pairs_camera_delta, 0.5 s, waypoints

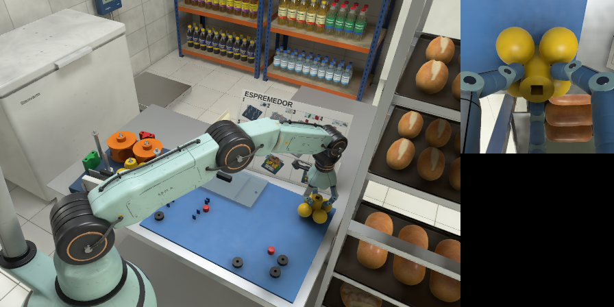R 289 152 1248, -1 75 66, 86 -33 38, 37, tips 0 -24 147, 21 12 146, -26 15 147. Base. Camera 1022, 1 -75 -66

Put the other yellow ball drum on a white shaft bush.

position x=+0 y=-1 z=+0 grip=-22 thumb thumb_x=+0 thumb_y=+19 thumb_z=-9 index index_x=-23 index_y=-13 index_z=-13 middle middle_x=+25 middle_y=-14 middle_z=-12
